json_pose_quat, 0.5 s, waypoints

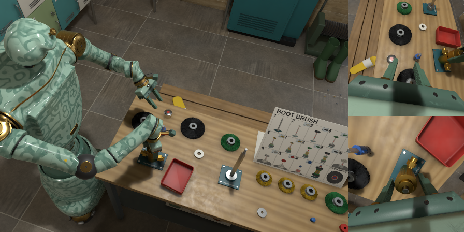R 525 41 872, 0 2 -100, 65 -76 -1, 64. L 464 261 931, 63 -10 -77, -16 -99 0, 42. Base. Camera 741 -520 1994, -13 56 -82, 95 31 6
{"right": {"position": [0.525, 0.041, 0.872], "rotation": [0.010, -0.937, -0.349, -0.006], "gripper": 0.064}, "left": {"position": [0.464, 0.261, 0.931], "rotation": [0.025, 0.938, -0.076, 0.338], "gripper": 0.042}, "base": [0.000, 0.000, 0.000]}

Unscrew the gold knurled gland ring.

{"right": {"rotation": [0.010, -0.986, 0.167, 0.002]}}
